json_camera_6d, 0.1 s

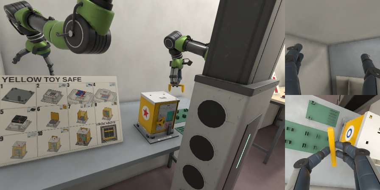R 190 -61 813, -5 100 4, -61 0 -79, 7, tips 0 -12 144, 12 12 147, -12 12 146. L -514 -134 690, -54 64 54, 84 35 42, 126, tips 0 75 145, 12 -74 147, -12 -74 147. Base. Camera 410, 11 -94 -32
{"right": {"position": [0.190, -0.061, 0.813], "rotation": [0.791, 0.071, -0.608, -0.609, 0.003, -0.793], "gripper": 0.007, "thumb": [0.000, -0.012, 0.144], "index": [0.012, 0.012, 0.147], "middle": [-0.012, 0.012, 0.146]}, "left": {"position": [-0.514, -0.134, 0.690], "rotation": [-0.076, -0.679, 0.730, 0.837, 0.354, 0.417], "gripper": 0.126, "thumb": [0.000, 0.075, 0.145], "index": [0.012, -0.074, 0.147], "middle": [-0.012, -0.074, 0.147]}, "base": [0.000, 0.000, 0.000]}

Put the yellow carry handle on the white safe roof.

{"right": {"position": [0.145, -0.081, 0.760], "rotation": [0.986, 0.070, -0.152, -0.161, 0.143, -0.977], "gripper": 0.000, "thumb": [0.000, 0.002, 0.138], "index": [0.012, 0.000, 0.142], "middle": [-0.012, 0.000, 0.142]}, "left": {"position": [-0.514, -0.135, 0.690], "rotation": [-0.076, -0.679, 0.730, 0.837, 0.354, 0.417], "gripper": 0.126, "thumb": [0.000, 0.075, 0.145], "index": [0.012, -0.074, 0.147], "middle": [-0.012, -0.074, 0.147]}, "base": [0.000, 0.000, 0.000]}
